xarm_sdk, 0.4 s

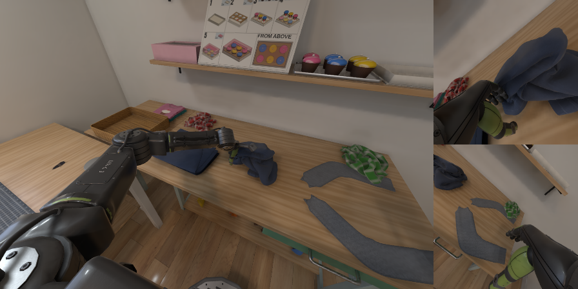R 317 -454 1085, 0 0 -100, 100 0 0, 96, tips 15 -12 123, 21 106 124, 4 106 125, -13 107 122, -28 104 102. L 605 126 894, 1 0 -100, -100 0 -1, 53, tips 15 -13 124, 21 -81 125, 4 -80 125, -12 -81 122, -28 -83 109. Base. Head 20 40. Camera 101 27 1409, 72 26 -64, 34 -94 0
right.set_servo_cartesian([317.3, -453.8, 1085.3, -179.9, -0.1, 90.0])
right.set_gripper_position(850)
right.move_thumb(14.9, -12.0, 123.1)
right.move_index(21.1, 105.6, 124.2)
right.move_middle(3.9, 106.3, 125.3)
right.move_ring(-12.6, 106.7, 121.6)
right.move_little(-28.2, 104.4, 102.2)
left.set_servo_cartesian([605.1, 126.2, 893.6, -179.7, 0.1, -90.1])
left.set_gripper_position(465)
left.move_thumb(15.3, -13.1, 124.4)
left.move_index(20.9, -80.8, 125.2)
left.move_middle(4.1, -80.4, 125.1)
left.move_ring(-12.4, -81.2, 121.7)
left.move_little(-27.6, -83.1, 109.0)
base.move(0.0, 0.0, 0.0)
head.move(20.1, 40.1)

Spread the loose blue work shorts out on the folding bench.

right.set_servo_cartesian([317.5, -453.6, 1085.3, -180.0, -0.1, 90.0])
left.set_servo_cartesian([605.5, 127.0, 881.6, -179.7, 0.1, -90.1])
left.set_gripper_position(462)
left.move_thumb(15.3, -12.6, 123.6)
left.move_index(20.9, -80.1, 126.2)
left.move_middle(4.1, -80.9, 125.6)
left.move_ring(-12.4, -81.1, 121.7)
left.move_little(-27.4, -82.9, 108.8)
